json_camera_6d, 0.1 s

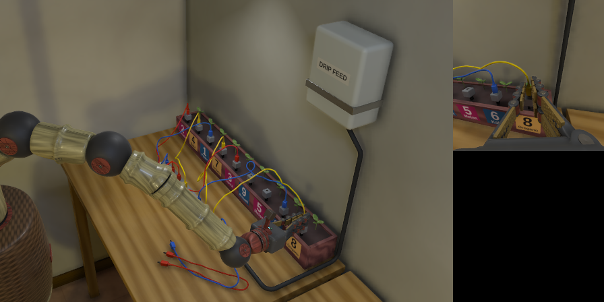R 223 203 1476, 72 -22 66, 68 41 -61, 12. Base. Camera 1141, 3 -83 -56
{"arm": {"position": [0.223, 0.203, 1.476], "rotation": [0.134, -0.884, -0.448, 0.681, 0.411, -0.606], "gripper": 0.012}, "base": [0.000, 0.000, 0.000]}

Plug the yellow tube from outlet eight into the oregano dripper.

{"arm": {"position": [0.221, 0.214, 1.483], "rotation": [0.145, -0.885, -0.442, 0.680, 0.414, -0.606], "gripper": 0.000}, "base": [0.000, 0.000, 0.000]}
